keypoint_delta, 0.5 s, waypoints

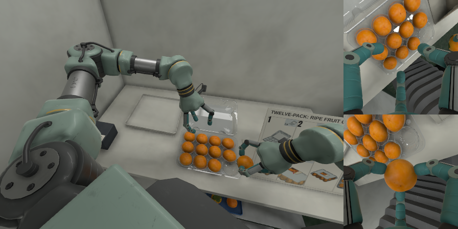R 257 489 227, -39 90 21, 12 27 -95, 47, tips 0 -34 135, 28 15 133, -26 14 132. L 113 451 384, 39 90 -20, 88 -43 -21, 66, tips 0 41 146, 36 -20 147, -35 -20 147. Base. Head 39 46. Camera 624, 0 72 70, 100 0 0

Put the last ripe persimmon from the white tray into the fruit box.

R446516560585543435599506463t500504498i494498498m505498498 L497501515422561552395489543t500500500i500499500m500500500 B500500500 E500500
